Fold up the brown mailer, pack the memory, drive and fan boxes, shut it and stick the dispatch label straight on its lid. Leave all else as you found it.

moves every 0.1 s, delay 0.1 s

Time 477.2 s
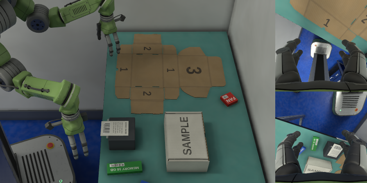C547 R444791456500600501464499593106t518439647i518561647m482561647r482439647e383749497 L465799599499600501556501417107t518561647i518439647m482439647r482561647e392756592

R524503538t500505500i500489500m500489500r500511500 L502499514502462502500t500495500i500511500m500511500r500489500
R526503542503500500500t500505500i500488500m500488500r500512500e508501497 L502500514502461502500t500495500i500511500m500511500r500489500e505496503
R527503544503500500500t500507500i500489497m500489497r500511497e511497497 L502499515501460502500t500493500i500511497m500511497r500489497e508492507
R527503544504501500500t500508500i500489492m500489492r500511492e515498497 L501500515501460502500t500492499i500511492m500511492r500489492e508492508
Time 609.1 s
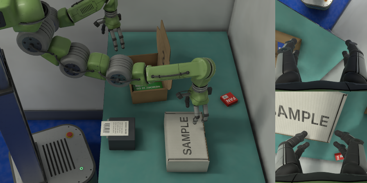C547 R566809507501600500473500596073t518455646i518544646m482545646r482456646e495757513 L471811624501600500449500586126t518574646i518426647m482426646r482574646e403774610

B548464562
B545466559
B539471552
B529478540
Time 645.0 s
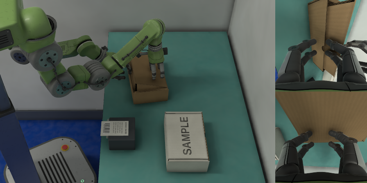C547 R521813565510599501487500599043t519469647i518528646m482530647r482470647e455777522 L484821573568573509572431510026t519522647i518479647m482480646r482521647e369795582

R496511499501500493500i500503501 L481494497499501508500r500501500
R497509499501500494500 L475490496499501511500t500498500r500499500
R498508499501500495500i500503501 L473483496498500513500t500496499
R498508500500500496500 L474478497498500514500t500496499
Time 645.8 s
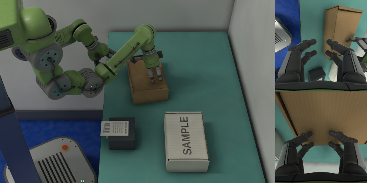C547 R520817565521598503487500599042t519470646i518528646m482530647r482470647e449783520 L468808571544589505589455511026t519521647i518479647m482479646r482521647e373788581

Ri500505501
hold
hold
R500494499t499494501i500512502m500506500r500494500 L496499508499500507500
R499483499499498500500t499487500i500520501m500512500r500489500 L492499517498500514500
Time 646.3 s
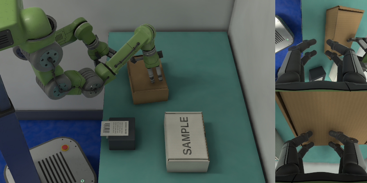C547 R520817564521598503487500599043t519470646i518529646m482530647r482470647e450783520 L468808571543590505590457511026t519521646i518479647m482479646r482521647e375787581

R496478495497487498500t500488500i500515500r500489500 L488499526498500521500
R491481490495475496500t500494500i500504499 L485499530497500525500
R488488487494467494500 L486498527497499524500
R487495485493463494500i500497500 L488498520498500518500
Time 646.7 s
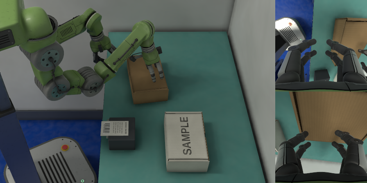C547 R518810562524597503464506593071t518458647i518545647m482541647r482459647e446782517 L462808582513599501598487513026t519521646i518479647m482479646r482521647e385775582

R488499484492461494500i500498500 L493499511499500510500
R488499485492461494500 L497500503500500504500
R488500486492462493500 L499500500
R488500485492461493500
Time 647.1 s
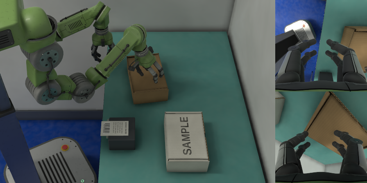C547 R513809556530595508421520558069t518458647i518543647m482541647r482458647e437784510 L460808586500600500599500513026t519521646i518479647m482479646r482521647e387771582

R488500485492461494500
R488499485492462494500e481498484 Le500502500
R488500485492462494500
R488499485492461494500
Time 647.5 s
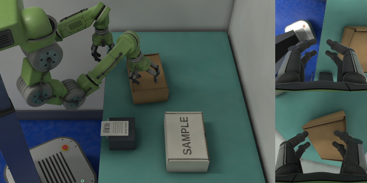C547 R509809550532594514405530512069t518458647i518543647m482541647r482458647e431785504 L460808586500600500599500513026t519521646i518479647m482479646r482521647e387771582

R489500485492463494500
R490499486493466494500
R492499489494473495500
R494500493496481497500
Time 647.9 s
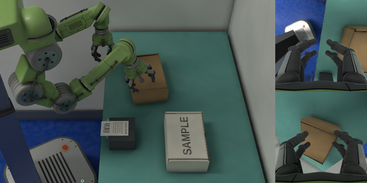C547 R504809544531593522419537454069t518458647i518543647m482541647r482458647e423784498 L460808586500600500599500513026t519521646i518479647m482479646r482521647e387771582

R496500497498490498500
hold
R499500500500499500500
hold
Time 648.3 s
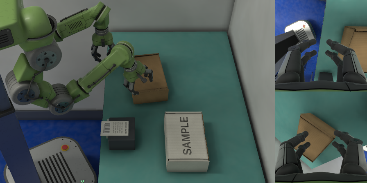C547 R503809543530593523427538443069t518458647i518543647m482541647r482458647e422784498 L460808586500600500599500513026t519521646i518479647m482479646r482521647e387771582

R499499499
hold
hold
hold
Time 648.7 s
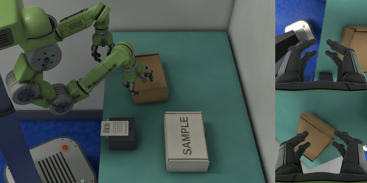C547 R503809542530593523427538443069t518458647i518543647m482541647r482458647e422784498 L460808586500600500599500513026t519521646i518479647m482479646r482521647e387771582

R499500499 L498499499
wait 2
L499500500
hold
B499501497
B498504488
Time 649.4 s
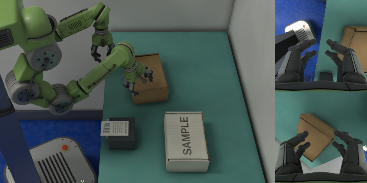C547 R503809542530593523427538443069t518458647i518543647m482541647r482458647e422784497 L460808586500600500599500513026t519521646i518479647m482479646r482521647e387771582

B496509476
B494514462
B492519451
B490522441
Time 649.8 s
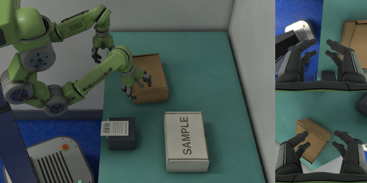C547 R500809532532593520422538450069t518458647i518543647m482541647r482458647e413784497 L461808580500600500600500503026t519521646i518479647m482479646r482521647e388771585

B489525433
B488527427
B488529423
B488529421
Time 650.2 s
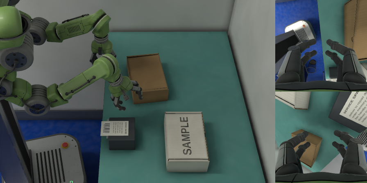C547 R488809514535593513413538468069t518458647i518543647m482541647r482458647e397784497 L460808569500600500598500482026t519521646i518479647m482479646r482521647e390771589

B488529422
B488528426
B489526432
B491522439
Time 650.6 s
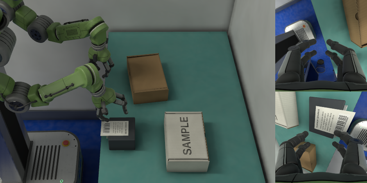C547 R472809499537593505408538488069t518458647i518543647m482541647r482458647e380784502 L457808559500600500592500461026t519521646i518479647m482479646r482521647e393771593

B492519449
B493514460
B495510473
B498505486
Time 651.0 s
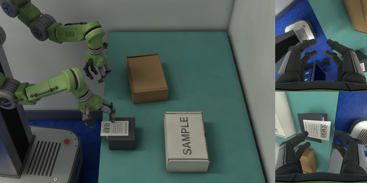C547 R462809492538593500407538499069t518458647i518543647m482541647r482458647e370784506 L454808553500600500586500450026t519521646i518479647m482479646r482521647e395771594

hold
hold
hold
hold
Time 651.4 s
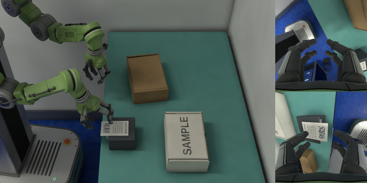C547 R462809491538593500407538500069t518458647i518543647m482541647r482458647e370784506 L454808552500600500586500449026t519521646i518479647m482479646r482521647e395771594

hold
Rm500499500r500501500
R498503502t501505500i500495500m500495500r500505500
R498508503
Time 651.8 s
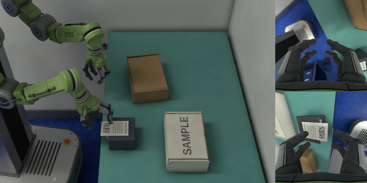C547 R462809491538593500407538500067t518459647i518542647m482540647r482460647e370784506 L454808552500600500586500449026t519521646i518479647m482479646r482521647e395771594

R500514502500501500500t500505500i500495500m500495500r500505500
R502518501t500505500i500495500m500495500r500505500
R503519500t500505500i500495500m500495500r500505500
R503518500t500506500i500495500m500495500r500505500
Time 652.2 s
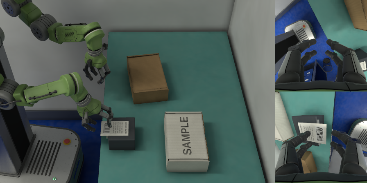C547 R462817492537593500407537500053t519466647i518535647m482534647r482466647e369786506 L454808552500600500586500449026t519521646i518479647m482479646r482521647e395771594

R503513500t500506500i500495500m500495500r500505500
R503508501t500506500i500495500m500495500r500505500
R504504501t500506500i500495500m500494500r500505500
R506501501t500506500i500495500m500494500r500506500
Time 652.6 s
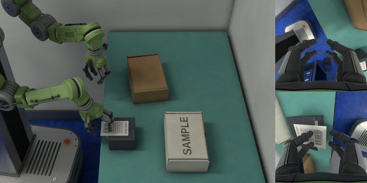C547 R464821492537593500407537501040t519473647i518530647m482528647r482471647e369787506 L454808552500600500586500449026t519521646i518479647m482479646r482521647e395771594

R507499500t500506500i500494500m500494500r500506500
R507498500t500506500i500494500m500494500r500506500
R505497500t500506500i500494500m500494500r500506500
R503495501t500506500i500494500m500494500r500506500
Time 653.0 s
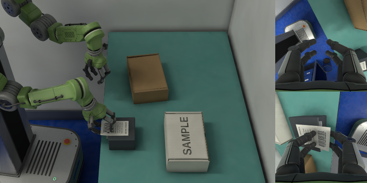C547 R467821492537593500407537501026t519481647i518523647m482521647r482478647e372787506 L454808552500600500586500449026t519521646i518479647m482479646r482521647e395771594

R501493501t500506500i500494500m500494500r500506500
R500493501t500506500i500494500m500494500r500506500
R499493500t500506500i500494500m500494500r500506500
R499493500t500506500i500494500m500494500r500506500
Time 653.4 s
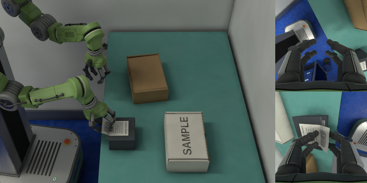C547 R468818492538593500407538500011t519489647i518516647m482514647r482485647e373786506 L454808552500600500586500449026t519521646i518479647m482479646r482521647e395771594

R499494500t500506500i500494500m500494500r500506500
R499495501t500505500i500494500m500494500r500506500
R498495501i500494500m500494500r500506500
R498496501t500502499i500494499m500495499r500505499
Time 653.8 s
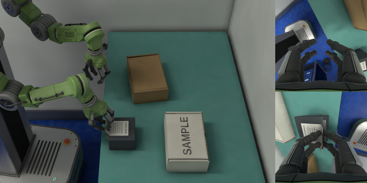C547 R468816492538593500407538500000t519495647i518510647m482508648r482492647e374786506 L454808552500600500586500449026t519521646i518479647m482479646r482521647e395771594

R498498500t500505498i500495498m500494498r500505498
R497499500t500511494i500488493m500486492r500513493
Rt500516492i500480489m500479488r500520489
Rt500517491i500478488m500477487r500521488
